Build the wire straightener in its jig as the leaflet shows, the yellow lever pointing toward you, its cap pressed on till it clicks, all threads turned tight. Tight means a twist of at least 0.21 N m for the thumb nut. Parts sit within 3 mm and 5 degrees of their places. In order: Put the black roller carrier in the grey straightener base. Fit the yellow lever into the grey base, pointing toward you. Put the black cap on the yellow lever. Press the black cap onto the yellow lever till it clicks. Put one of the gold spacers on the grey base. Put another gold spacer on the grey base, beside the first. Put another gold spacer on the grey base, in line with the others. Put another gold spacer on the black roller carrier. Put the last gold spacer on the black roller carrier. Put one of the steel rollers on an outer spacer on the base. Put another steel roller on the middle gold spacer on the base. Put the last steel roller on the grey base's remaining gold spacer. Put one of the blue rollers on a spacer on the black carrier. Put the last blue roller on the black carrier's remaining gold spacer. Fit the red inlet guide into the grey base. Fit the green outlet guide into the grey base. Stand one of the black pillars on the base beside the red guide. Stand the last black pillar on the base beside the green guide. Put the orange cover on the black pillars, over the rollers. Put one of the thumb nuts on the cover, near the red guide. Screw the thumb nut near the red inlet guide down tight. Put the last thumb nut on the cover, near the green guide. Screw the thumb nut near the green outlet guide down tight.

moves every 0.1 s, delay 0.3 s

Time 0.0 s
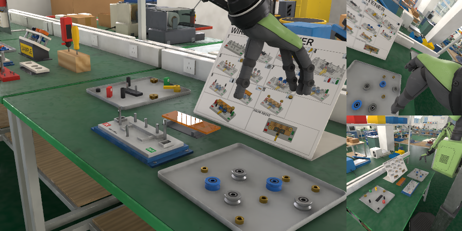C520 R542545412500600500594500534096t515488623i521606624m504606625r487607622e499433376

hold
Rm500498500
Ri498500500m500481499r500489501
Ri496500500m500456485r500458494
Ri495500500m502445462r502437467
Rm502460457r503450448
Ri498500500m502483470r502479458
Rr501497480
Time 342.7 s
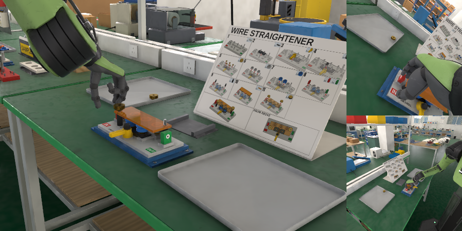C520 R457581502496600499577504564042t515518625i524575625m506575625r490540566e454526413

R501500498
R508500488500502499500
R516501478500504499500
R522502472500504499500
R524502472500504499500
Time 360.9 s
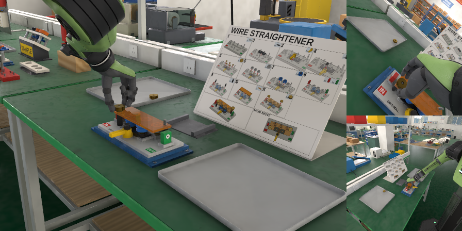C520 R466582499503600503560496580037t515521625i524573626m506573626r490540566e468510409

hold
hold
hold
hold
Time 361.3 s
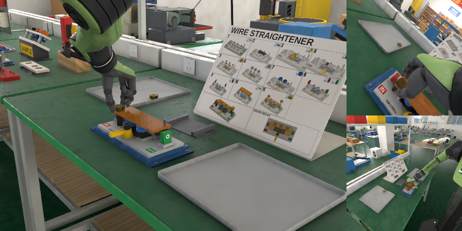C520 R465582499503600504553495585037t515521625i524573626m506573626r490540566e470507409

hold
R499501500
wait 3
R500499499t500506500i500494500m500494500
hold
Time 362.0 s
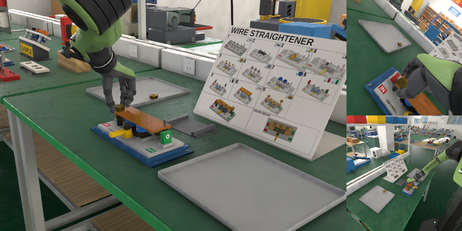C520 R465582499503600504553495585037t515521625i524573626m506573626r490540566e469507409

Rt500506500i500494500m500494500
Rt500506500i500494500m500494500
Rt500501500i500494500m500494500
Rt501509498i499495499m500496498
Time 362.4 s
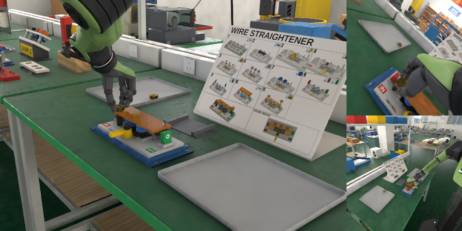C520 R465582498503600504553495585028t515525625i524568626m506568626r490540566e470507409

Rt503526491i498488496m499488494r500500498
R500500499500501500500t505540481i497481492m499482490r500500497
R500500499499507501500t506543478i497479491m499480490r500500497
R500500500498514501500t506543478i497477490m499478489r500500497
R500499500498518501500r500500497
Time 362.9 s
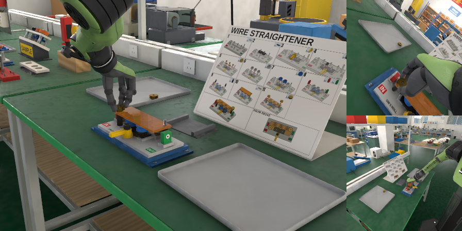C520 R465582499503600504553495585022t515528625i524564626m506564626r490540565e470507409

R501499500498519502500i495478491r500500497
R500499501499518502500i493477491m505484492r500500497
R500499501498518502500i493476490r500501497
R500500501499518503500t510541479i495474489
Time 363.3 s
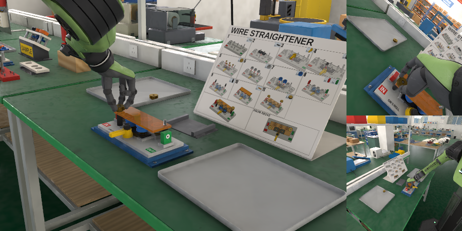C520 R465582498502600502566498575016t513531624i527564625m500560624r490540561e466512409

R499501503499519503500t512536481i494471488r500501498
R498502503499518503500t510532483i492474490m500480490r500501499
R498502503500517503500
R497502502501511502500r500501499
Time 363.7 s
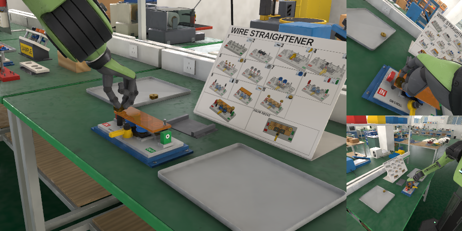C520 R466581497499600499583501556007t510541620i528565626m505561625r490541558e460519412

hold
hold
R496501503t512531483
Rt510521490i501481493m498487493r500500502
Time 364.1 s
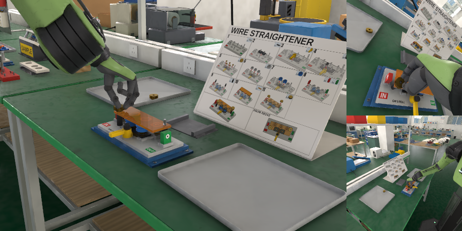C520 R466581498495600499593505535006t508541621i520565626m507561625r490542556e457525416

R496501503t508498500i502495497m499501498r500498506
Rt507482503i502506499m500511500r500499507
R497501502t508479504i501508500m501513501r500499506
Rt509476505i501507501m500511502r500499505
R500502500t508481503m500504501
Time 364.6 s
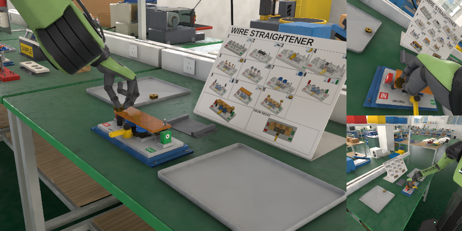C520 R466581498495600498594505535006t507541621i523565626m506560624r490542558e456525416

Rt501496500i501500500
Rt499503500i500499500m500499500
hold
R499500502500496499500t499503500
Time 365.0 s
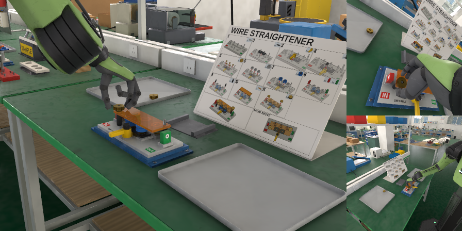C520 R465582498495600499594505535041t517517625i524573626m506573625r490540566e456525416

R499501504500489499500
R499502503501484498500
R499501501501482498500
R498500500501482497500
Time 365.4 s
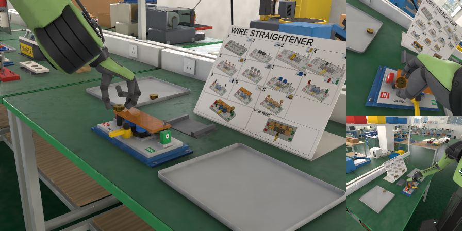C520 R465582498495600499593505537037t516520625i524572626m506572625r490540566e456525416

R499500500501482497500
R499500500502482497500
R500501499502482498500
R499501499502482498500
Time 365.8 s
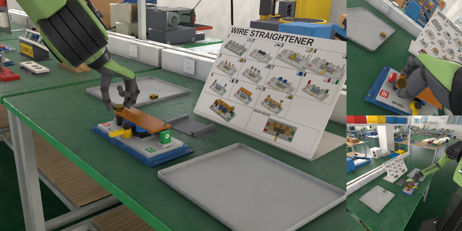C520 R465582499499600499581501558037t516521625i524572626m506572625r490540566e460521412

R499500499502482498500
R499499499502486499500
hold
hold
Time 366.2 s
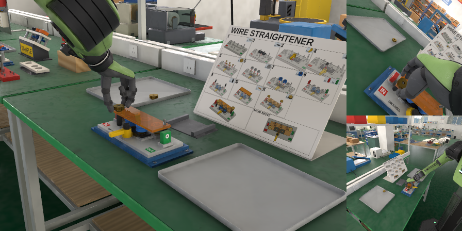C520 R465582499503600502563497577037t516521625i524572626m506572625r490540566e465513409

hold
Rt499505500i500494500m500496500
R499500500500500500500t499506500m500495500
Rt500506500i500493500m500495500
Rt500506500i500493500m500495500
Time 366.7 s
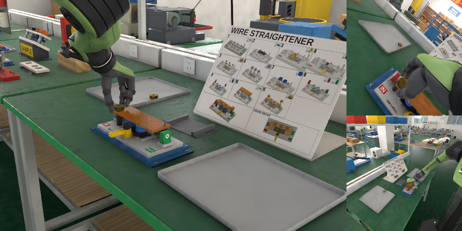C520 R465582499503600504553495585037t516521625i524572626m506572625r490540566e469508409

Rt500501500i500493500m500495500
Rt500503499i500498499m500499499
Rt502519494i498491496m500492496r500500499
R500500499500501500500t504535486i497484494m499485493r500500497
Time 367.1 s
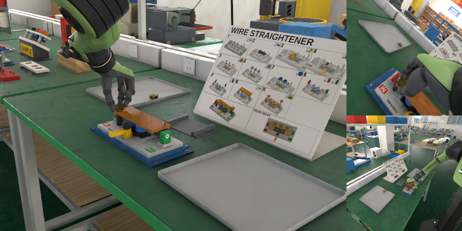C520 R464582499503600504553495585025t515526625i524565626m506567626r490540566e468509409

R500500500499507501500t506544478i497478491m499479490
R500500500498514501500t506542479r500500497
R500499501498518502500t507542479i495478491m499479490r500500497
R500499501498518502500m498478490
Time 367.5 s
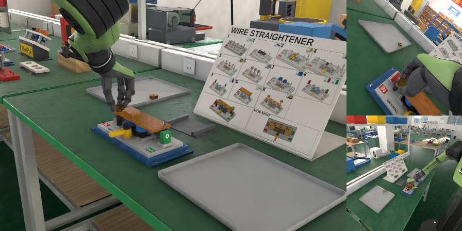C520 R464582499503600504554495584020t515529624i524563625m506566625r490540564e468509409

R501500501498518502500i494480492r500500497
R502500499498518503500
R502500498498519503500t509542478i498482492r500501497
R502500498498519503500
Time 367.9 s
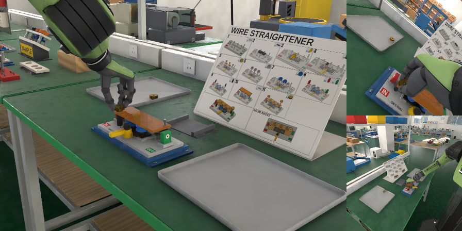C520 R464582500500600501573499569018t514530624i523560625m508566625r490540561e463516410

R502500498498519503500
R502501497499517502500t513541479i497484493m497476488r500501499
R503502496499511501500t512538481i497486494m496473487
Rt507534481i497485493m495475488r500501499
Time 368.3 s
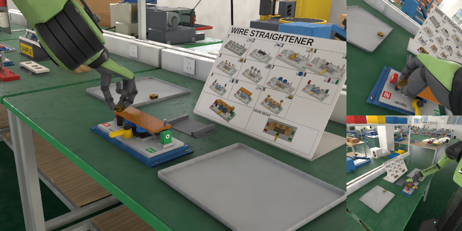C520 R464582500496600500588504547017t510531623i524558624m509567625r490541557e458523414

R503503495498502500500
hold
hold
Rt509533483i499494497m500475489r500501500
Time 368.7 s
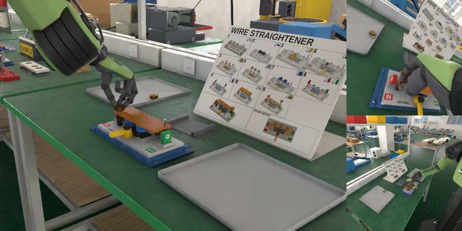C520 R464581501494600501593505536007t512538622i523553623m508568626r490542556e455526417

R504502495t507523490i500503502m500480492r500500502
Rt504501500i502516505m501493497r500499505
Rt502484503i503525506m500502499r500497509
Rt502481503i503522506m500503499
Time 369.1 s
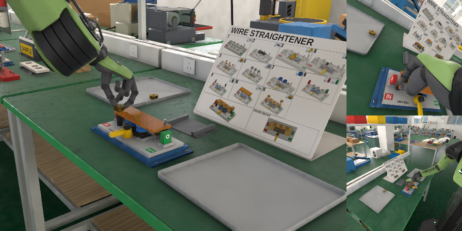C520 R464581500494600500593506536003t512539622i522544619m506569626r490543556e455527417

Rt502479502i503529506m499503499
Rt501492500i502530505
Rt500499499i501532504
R504506499499499500500t500502500i501531503m500499500
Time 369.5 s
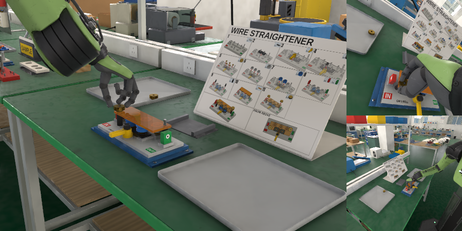C520 R464581500494600500593505535020t515527624i522553620m507572626r490540564e455526417

R505506499500493499500t500502500i501519502
R502502498501486498500i500492500
R500500497501482497500i500485500
R499499498501482497500i500488500
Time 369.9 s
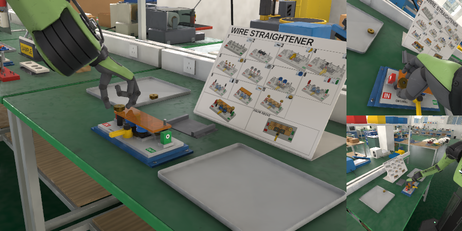C520 R465582499494600499593505536045t515520624i524587625m506573625r490540566e455526417

R500500500501482497500i500494500
R500500500502482497500i500498500
R500500500502482498500
R499500499502482498500
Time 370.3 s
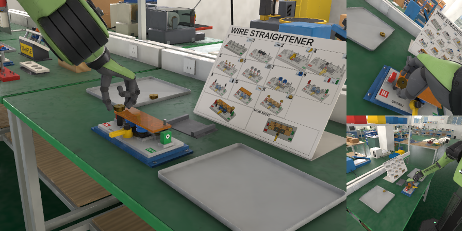C520 R465582499499600500581501558037t515521624i524574626m506572625r490540566e460520412

R499500499502482498500
R500500500502483499500
R500500500501490500500
R500500500500496500500
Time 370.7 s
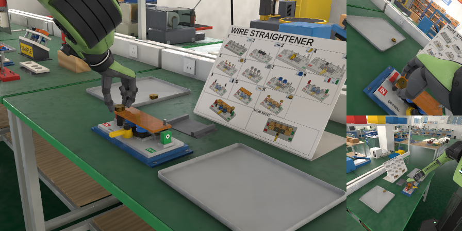C520 R465582499502600502563497577036t515521624i524572625m506572625r490540566e465513409

hold
R500500500500500500500
Rt500503500i500496500m500496500
R500500500t500504500i500495500m500495500
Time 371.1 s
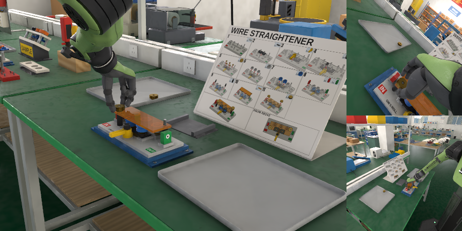C520 R465582499503600504553495585036t515521624i524572625m506572625r490540566e470507409

R499500499i500495500m500495500
Rt500504500i500495500m500495500
Ri500495500m500495500
Rt499504500i500499500m501500500
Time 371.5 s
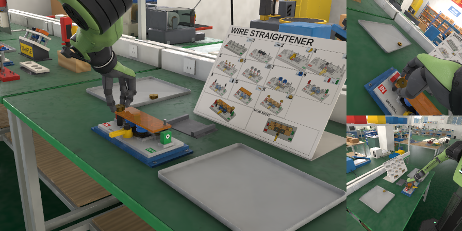C520 R465582499503600504553495585029t515524624i524568625m506568625r490540566e470507409

Rt499500500i500498500m500499500
Rt501516495i499491497m500492496r500501499
R500500500500501500500t504532488i498482494m499483493r500500497
R500500500499507501500t505541480i497477491m499478490
R500499500498514501500m499480490r500500497
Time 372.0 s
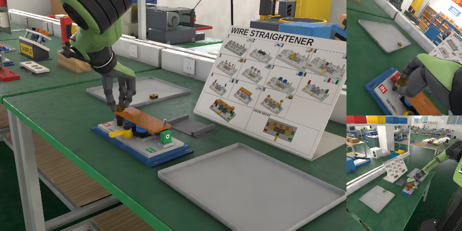C520 R465582498503600504553495585024t515527624i524566626m506566626r490540565e470507409

R499499500498518502500t506541480i495478491m498478490r500500497
R499500500498518502500
R500500500498518502500t510540479r500500497
R501499500498518502500
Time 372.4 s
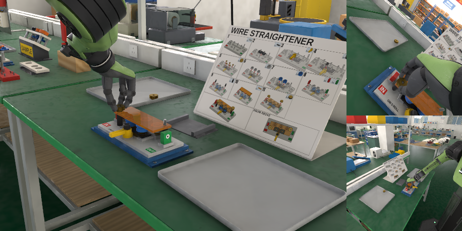C520 R465582498502600502564497577019t513529624i527562625m508565625r490540562e467510409

R501499500498519503500t513540480i494478491r500501497
R501500499499517503500
R501500499499511502500
Rt510533483i495478491m504480489r500501499
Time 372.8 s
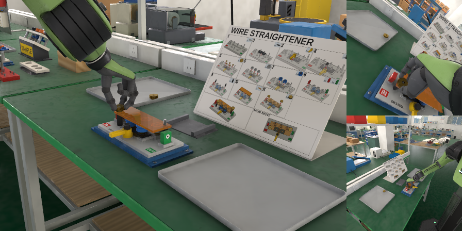C520 R465582499499600500581501559017t509531623i526562625m501563625r490540559e461519411

R502502498
R502502498500501500500
Rt508522490i498482493m503482491r500501500
Rt503508497i499494498m501494498r500501500
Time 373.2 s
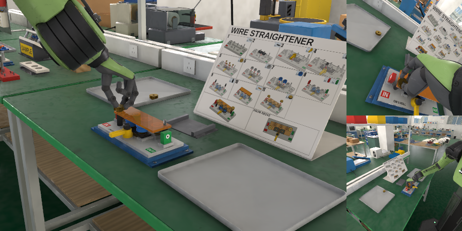C520 R465581499497600499588503548010t509539621i524564626m502564626r490542557e458523414

R502501498t500499500i500501500m499500500r500499500
Rt500497500i499502500m499501500r500499500
Rt500496501i499502500m499502500
Rt500495501i499503500m499503500
Rt502485503i499507499m502508499r500499504
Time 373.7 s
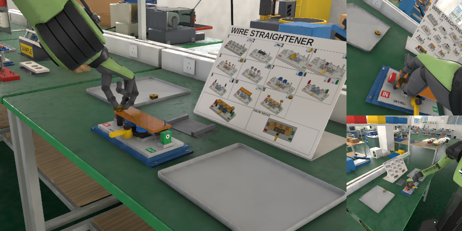C520 R464581499497600499588503547011t510539620i525565626m502566626r490543556e458523414

Rt504480504m503505499r500499505
Rt505477504i500503499m504502499r500499506
R501502499500498500500t506477504m503499500r500500506
R501501501501492499500t502496501i500499500
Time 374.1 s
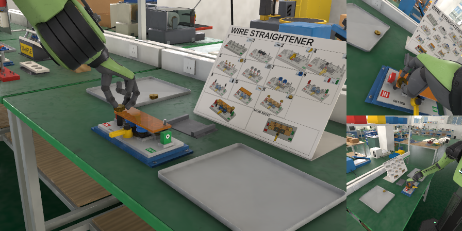C520 R465581499497600499588503547019t511537620i523570626m501571626r490541557e458523414

R501501501501486498500t500505500
R501500500501483497500t499507500m501500500r500500501
R500500500501482497500
R499500500502482498500
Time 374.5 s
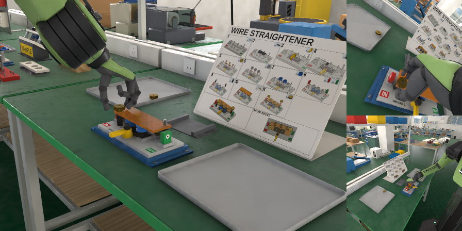C520 R465582498497600499587503549044t516514624i523573625m505573625r490540564e459522413

R499500500502482498500
R500500499502482498500
R500500500502483499500
R500500500502489500500
